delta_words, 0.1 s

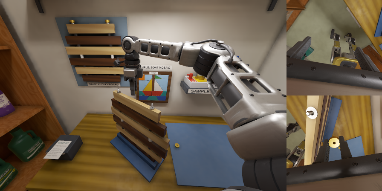R -47 220 446, 0 100 0, 20 0 98, 25. L -340 133 38, 0 100 0, 85 0 53, 110. Base. Head -32 29. Camera 579, 0 48 88, 100 0 0

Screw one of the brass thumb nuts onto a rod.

R left 38 up 39 near 5 ccw 7 close 25 L right 0 B500500500
